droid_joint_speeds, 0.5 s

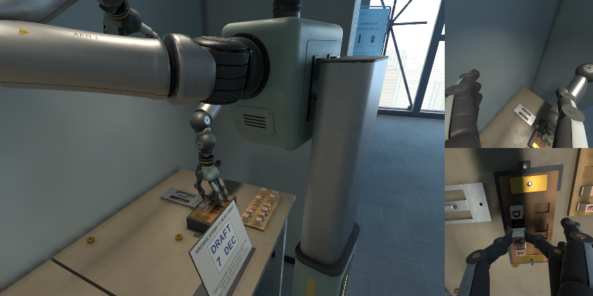R joints 81 10 -120 107 -60 -18 -7, 360 -16 873, 0 3 -100, -98 -19 -1, 15, tips 0 -18 144, 23 78 145, 0 15 146, -23 78 145. L joints 100 68 -49 137 -66 4 -141, 491 137 1457, 67 -60 -43, -67 -74 -1, 126, tips 0 76 145, 23 -74 147, 0 -74 147, -23 -74 147. Torso joints 873. Base. Camera -237 598 1423, 59 -71 -37, -77 -63 -3

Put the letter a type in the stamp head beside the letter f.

[-0.03, 0.10, -0.01, 0.03, 0.13, -0.06, -0.12, 1.00, 0.000, 0.000, 0.000, 0.000, 0.000, 0.000, 0.000, 0.000, 0.000, 0.000, 0.000, 0.000, 0.00, 0.01, 0.00, 0.00, 0.01, 0.00, -0.01, 0.00, 0.000, 0.000, 0.000, 0.000, 0.000, 0.000, 0.000, 0.000, 0.000, 0.000, 0.000, 0.000, 0.000, 0.000, 0.000, 0.000]
